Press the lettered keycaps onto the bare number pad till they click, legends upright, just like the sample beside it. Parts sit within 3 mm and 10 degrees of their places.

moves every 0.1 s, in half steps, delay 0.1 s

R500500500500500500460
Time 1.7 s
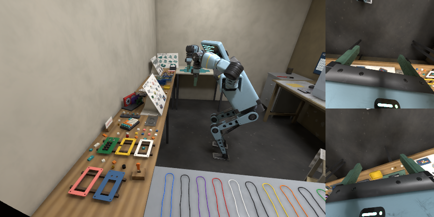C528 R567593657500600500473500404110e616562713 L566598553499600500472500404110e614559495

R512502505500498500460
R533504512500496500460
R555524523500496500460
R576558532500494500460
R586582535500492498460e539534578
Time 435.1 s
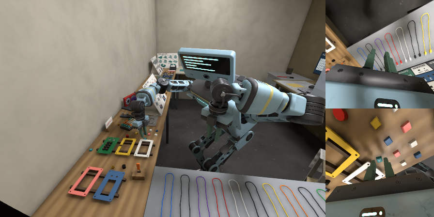C528 R464654446513599492555500583023e493591518 L549600373500600500567500426026e623563364

R502510500
R502510500
R500510500
R500510500
R502510500
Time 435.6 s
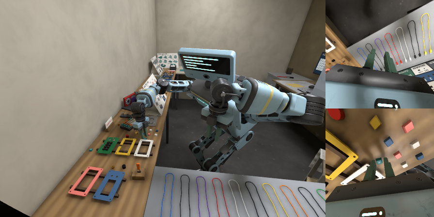C528 R464657446513599492556500583023e493592518 L549600373500600500567500426026e623563364

R502510498
R500510498
R500508500
R500506500
R500504500
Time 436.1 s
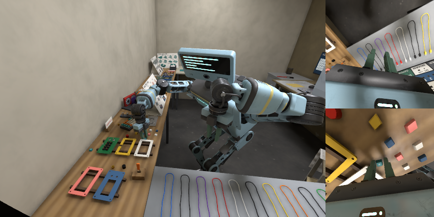C528 R464659445513599492555500583023e493594518 L549600373500600500567500426026e623563364

hold
hold
R500502500500500498477
hold
R502502500500500500500
hold
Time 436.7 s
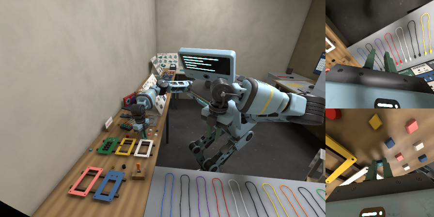C528 R464659445513599491556500583017e493594518 L549600373500600500567500426026e623563364

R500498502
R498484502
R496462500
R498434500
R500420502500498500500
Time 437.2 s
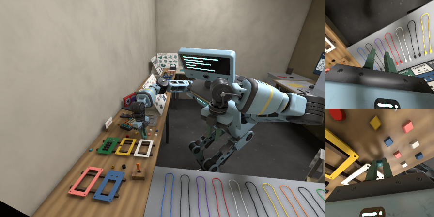C528 R464656446513599491556500583017e493592518 L549600373500600500567500426026e623563364

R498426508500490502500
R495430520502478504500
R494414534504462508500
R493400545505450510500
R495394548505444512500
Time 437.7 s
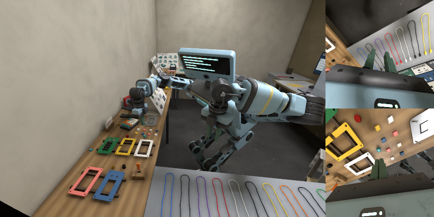C528 R463631451510599496536501593000e494581521 L549600373500600500567500426026e623563364

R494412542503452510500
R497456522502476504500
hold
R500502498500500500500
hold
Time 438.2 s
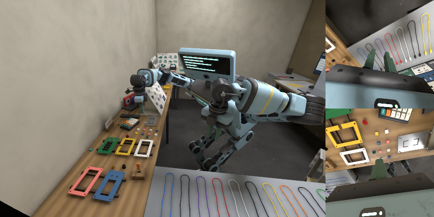C528 R462616458505600500509500600000e496572526 L549600373500600500567500426026e623563364

R500500500
R500500500
R500500500500500500523
R500504498500478500500
R500512496500442498500
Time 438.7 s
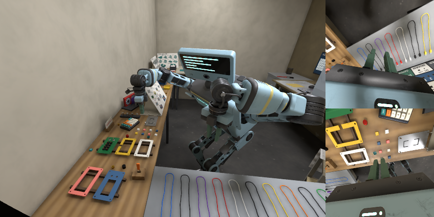C528 R462616458505600499507500600015e496572526 L549600373500600500567500426026e623563364

R502518494502422498500
R502518494502416498500
R500518494500416498500
R500518494500416498500
R502518494502416500500
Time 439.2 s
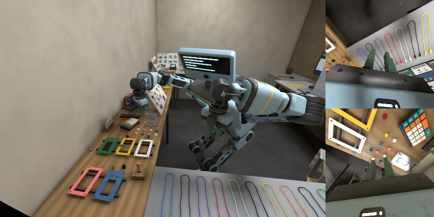C528 R462621457505600504437500578023e495577523 L549600373500600500567500426026e623563364

R502518494502416500500
R502518494502416498500
R500518494502416498500
R500518492500414500500
R502518492500416500500e498502500
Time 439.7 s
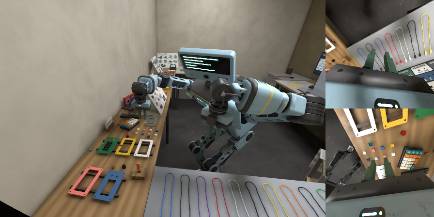C528 R463626455501600508400500508023e495581520 L549600373500600500567500426026e623563364

R502518494502416500500
R500516494502416500500
R500516496502416500500
R502518496502416500500
R502518494500416500500
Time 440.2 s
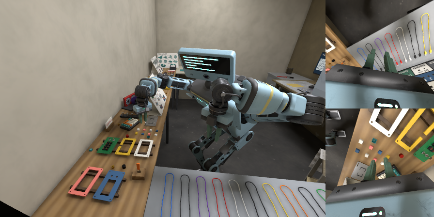C528 R463630454494600507420500439023e494582521 L549600373500600500567500426026e623563364

R500518492500416500500
R500518494500416502500
R502518494500416502500
R502518494500416500500
R502518494500416500500
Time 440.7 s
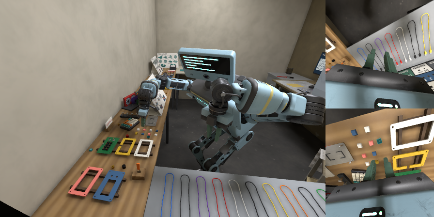C528 R463636452489599500497500400023e491586525 L549600373500600500567500426026e623563364

R500518494500416502500e491508513
R500518494500416502500
R500518494500416500500
R502518494500414500500
R502518494498414500500
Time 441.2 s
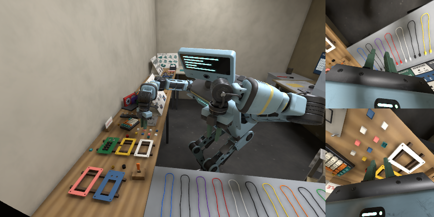C528 R463641450491599492570500429023e489590529 L549600373500600500567500426026e623563364

R502516494498422500500
R500510498498452500500e494526502
hold
hold
R500498500
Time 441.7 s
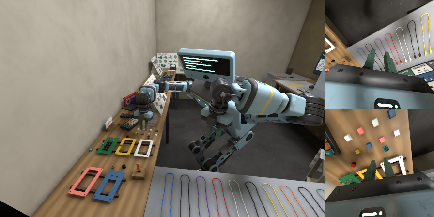C528 R463644449496599487595499468023e488596530 L549600373501600500567500426026e623564364

hold
hold
hold
R500502500
hold
hold
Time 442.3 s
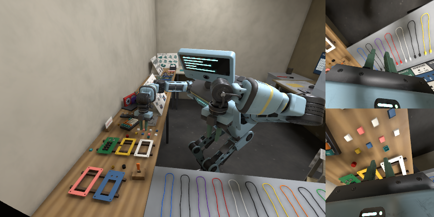C528 R463644449496599487595500467023e488596530 L549600373500600500567500426026e623563364

hold
B499502500
B497508500
B494516500
B492523500
B490527500
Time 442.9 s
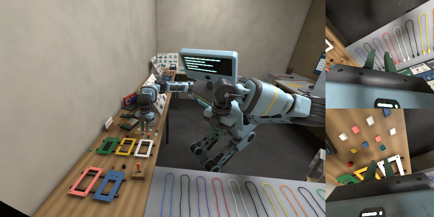C528 R466644446496599487595499467023e490596527 L552600369501600500567500426026e625563361

B489530500
B488532500
B488531499
B490527499
B492522500
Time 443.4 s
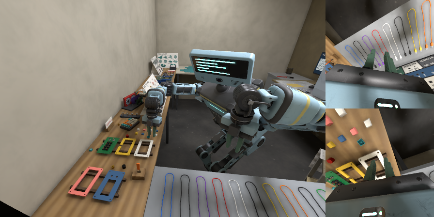C528 R479644432496599487594500467023e502596514 L564600356500600500567500426026e637563348

B494515500
B497508500
hold
R498500502500500500500
hold
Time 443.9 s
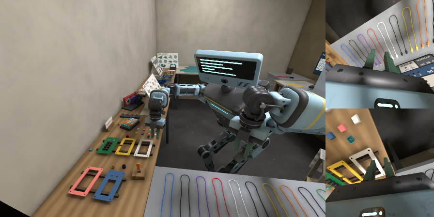C528 R483644428496599487594500467023e508596509 L568600351500600500567500426026e642563342

hold
hold
R498494502504518498500
R498490506510538495500
R499492510514558493500
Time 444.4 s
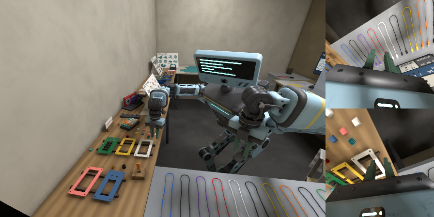C528 R482643428496599490591499458023e508595508 L568600352500600500567500426026e642563343

R497496512515574489500
R495498514515582485500
R497502512513584483500
R499504512511584481500
R499504514507582480500
